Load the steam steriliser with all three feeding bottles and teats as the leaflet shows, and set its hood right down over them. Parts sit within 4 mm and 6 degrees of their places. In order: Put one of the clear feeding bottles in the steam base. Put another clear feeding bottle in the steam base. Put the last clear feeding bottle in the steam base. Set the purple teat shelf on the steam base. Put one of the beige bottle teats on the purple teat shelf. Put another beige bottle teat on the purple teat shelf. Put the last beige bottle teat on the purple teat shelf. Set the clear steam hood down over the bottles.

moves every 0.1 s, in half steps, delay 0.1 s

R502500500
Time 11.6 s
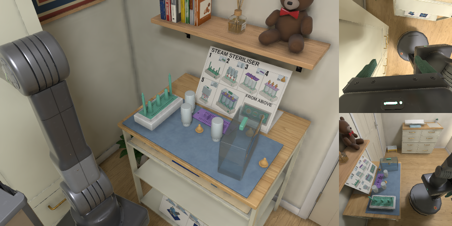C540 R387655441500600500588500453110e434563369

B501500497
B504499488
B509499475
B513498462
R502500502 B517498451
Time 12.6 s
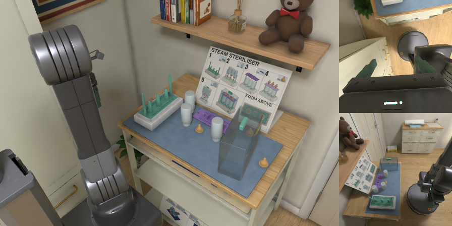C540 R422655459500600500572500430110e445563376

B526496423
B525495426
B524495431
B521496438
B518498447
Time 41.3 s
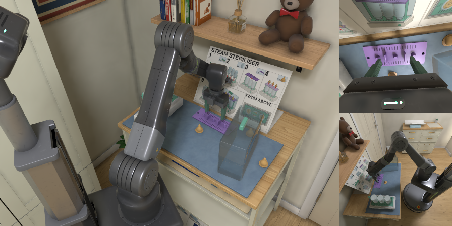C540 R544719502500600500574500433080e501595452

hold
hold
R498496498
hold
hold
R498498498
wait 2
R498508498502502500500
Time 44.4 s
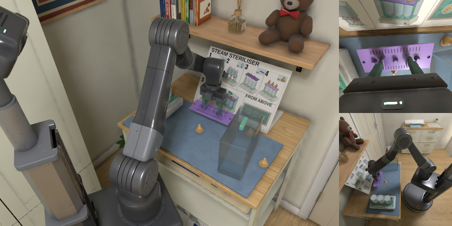C540 R538707503500600500585500447066e493587446

R433422515500444502500
R431428515500442502500
R429434517500442500500
R424438518500444500500
R422442520500444500500
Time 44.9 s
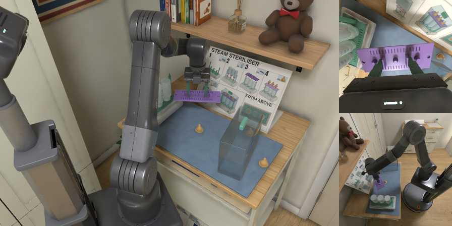C540 R521689507500600500600500492066e483580439

R418452526500442500500
R414460530500442500500
R407468533500442502500
R405476535500444502500
R403490537500446500500
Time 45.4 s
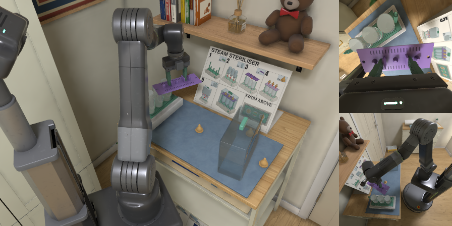C540 R498677515500600500589500545066e472577436

R407502533500448500500
R430510525502460502500
R455510515502476502500
R480504504500488500500
R494500500500496500500
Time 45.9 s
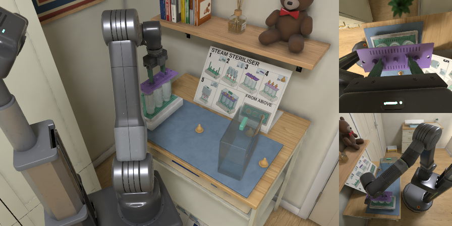C540 R478678523500600500565500576066e464579440

hold
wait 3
R502498498
hold
hold
hold
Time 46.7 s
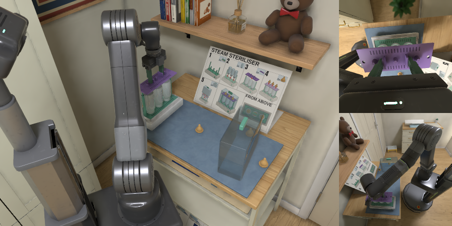C540 R477678523500600500563501577066e464579440

R500506498
R500514498
R500518496
R500518496
R500518498
R500516498
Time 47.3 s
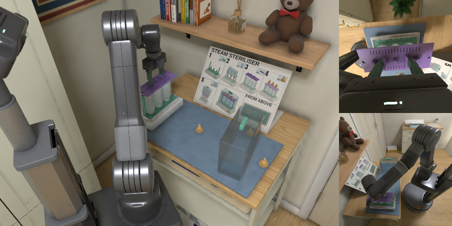C540 R477682523500600500563501577066e464580442

R500508498
hold
R500500498500500500500
hold
R500502498500500500511
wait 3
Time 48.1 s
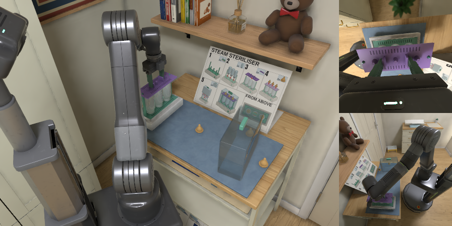C540 R477684523500600500563500577066e463580442

hold
R500498498
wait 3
R500482498
R500464498
R502450496502502500500
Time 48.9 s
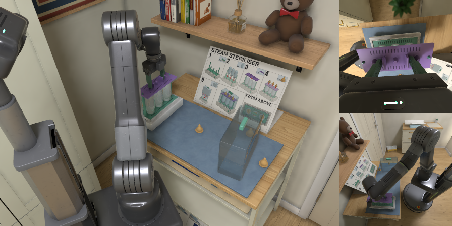C540 R477683523500600500563500577077e463580442

R509446493500506500481
R524460480500520500500
R542482469500534500500
R557510458500548500500
R564532451500556500500
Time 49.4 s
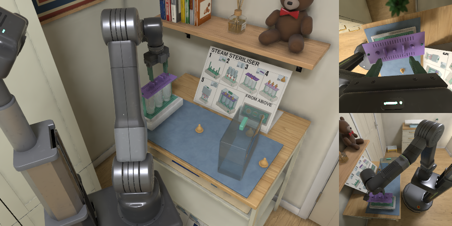C540 R483673518500600500577500564059e467576435

R566548449500558500500
R566554451500558500500
R564562453500558500500
R562564454500558500500
R560566454500558498500
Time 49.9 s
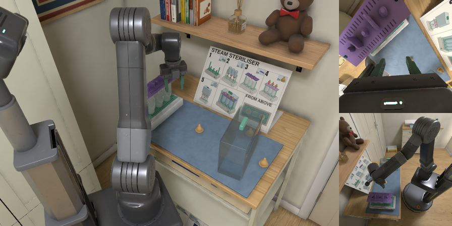C540 R501687505500600500599500514058e474576434

R560570454500558498500
R559572456500558500500
R559572456500558500500
R557572456500556500500
R553568458500552500500
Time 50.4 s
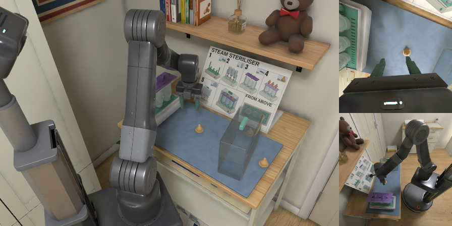C540 R516705495500600500594500466058e482580439

R542554469500542498500
R528536480500528498500
R511516489
R502502494500504500500
hold
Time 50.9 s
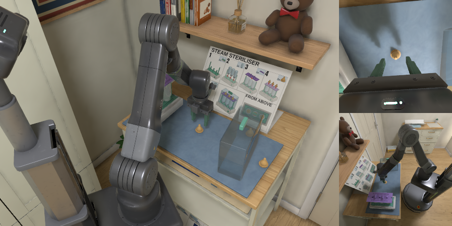C540 R525718488500600500578500437058e490585445

R500498498
R500502498
R498512498
R498526498500498500500
R498540498
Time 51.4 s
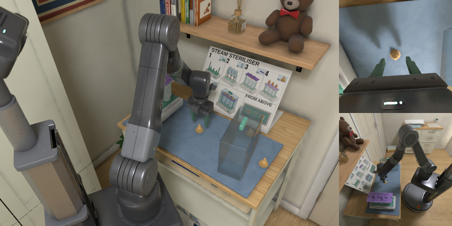C540 R525719488500600500577500437058e490586445

R498544498
R498534498
R500520498500500498461
R500510496
R500504498502500500500
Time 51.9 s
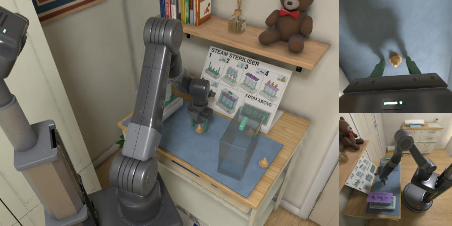C540 R525728488500600499578499437058e493591451

hold
hold
hold
hold
hold
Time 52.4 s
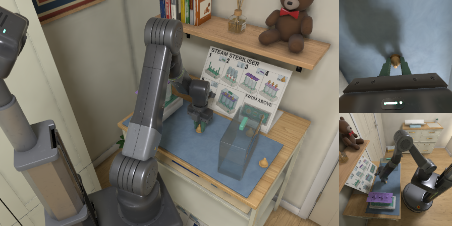C540 R525729488500600500578500437025e493591452

R498498498500500500492
hold
hold
R500498498500500500496
R500496498
R500482498
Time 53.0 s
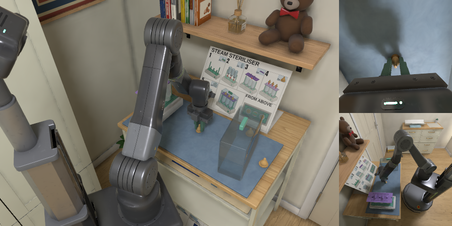C540 R525729488500600500578500437021e493591452

R498462500
R493434508
R487414517
R478408532
R469412546
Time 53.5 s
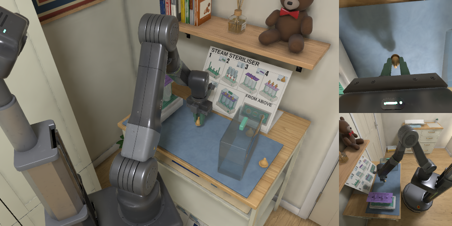C540 R524716490500600500578500437021e489585444

R460420555
R457424559
R455428563
R455432567
R451436569
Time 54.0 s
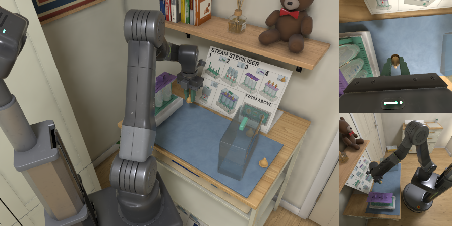C540 R514694505500600500578500437021e480580440

R449438568
R445442568
R443448568
R435460565
R431472559
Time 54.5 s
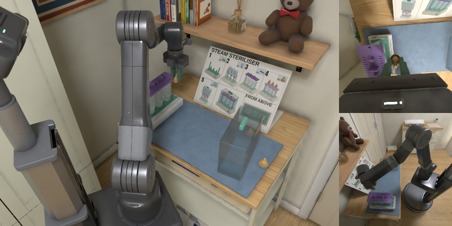C540 R499678524500600500578499437021e473582444

R441484544
R460492525
R481496511
R494498502
R500500498500502500500
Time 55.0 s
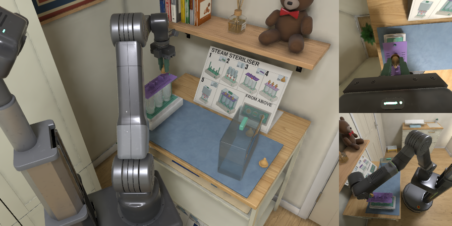C540 R486674535500600500578500437021e467585449

hold
hold
R500510496
R502524494
R502534496
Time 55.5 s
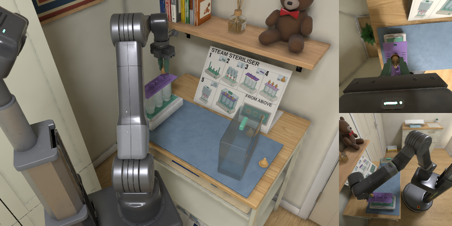C540 R486676535500600500577500437021e467586450

R502534498
R500528498
R500516498502500500521
R500512498
R500502498
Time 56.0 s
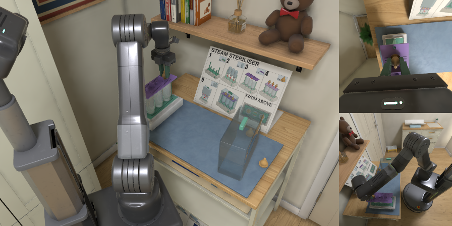C540 R487683535500600500577500437023e468587452

hold
hold
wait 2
R500482498
R500462496
R505440492
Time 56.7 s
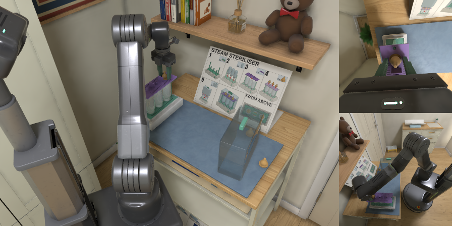C540 R487683535500600500577500437042e468587451

R513428487500498500500
R537436465502492498500
R560452444504488498516
R573468431504488496500
R578478428504488496500
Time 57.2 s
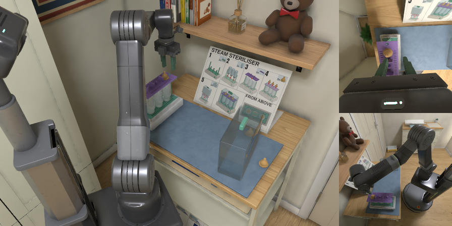C540 R494667528501600502580500441042e470580441

R580486426504486496500
R582488426504486496500
R580492426504486496500
R580494426504486496500
R580496426504486496500
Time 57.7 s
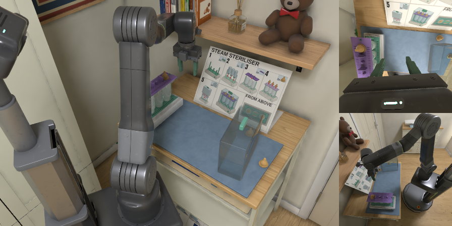C540 R516664509503600507587501451058e477572426

R580498426504486496500
R580500426506486496500
R580502426506486496500
R580502426504486496500
R580504426504486496500
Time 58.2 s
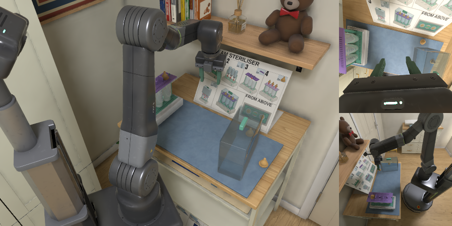C540 R538664489504599513593501464058e482569415

R578506426506486496500
R578506426506486496500
R578510426504486498500
R578512426504486498500
R576516425506486498500
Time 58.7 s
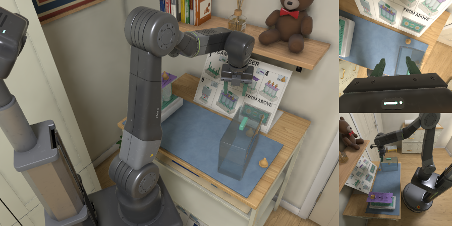C540 R560666469504598519597500477058e489569409

R574518427506486498500
R572526427506484498500
R568534427506484496500
R561546428506484498500
R553556434506484498500
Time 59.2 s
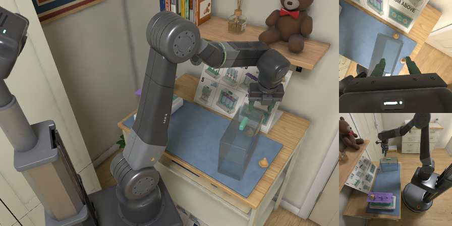C540 R580672450502597525600500491058e501572406

R541570441506484498500
R528582448506484498500
R513592457506486498500
R501598466506486500500
R492598475506488500500
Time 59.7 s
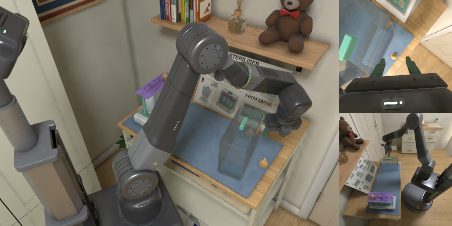C540 R590693435498595531600500506058e518579405

R487596481504488500500
R489574485504492498500
R491548489502494500500
R494520494
R498506500500500500500
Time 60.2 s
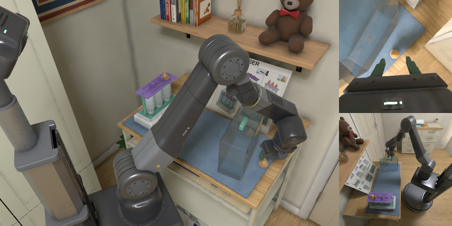C540 R588715430494594535599500516058e531588405

hold
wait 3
R498498500
R496498500
hold
hold
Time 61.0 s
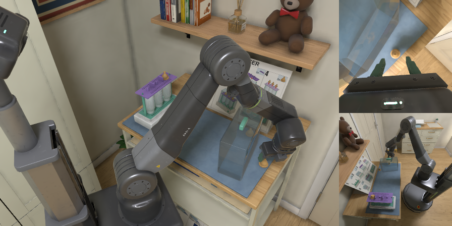C540 R588716430494594535599500516058e532589405

hold
R497514508
R497530516
R497544520
R495550520
R495538516500500498500
